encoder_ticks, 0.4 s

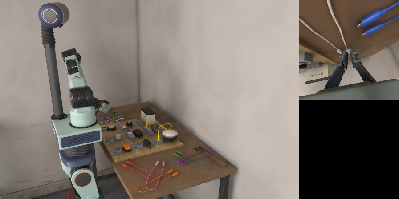R joints -88 60 -17 108 -99 34 -13, 371 461 30, 77 13 -63, -18 98 0, 11. Torso joints 450. Base. Camera -218 -1410 873, 39 85 -35, 91 -42 -1
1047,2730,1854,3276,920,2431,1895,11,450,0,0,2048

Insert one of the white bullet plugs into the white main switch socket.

1160,2546,1919,3306,1185,2371,1524,0,450,0,0,2048
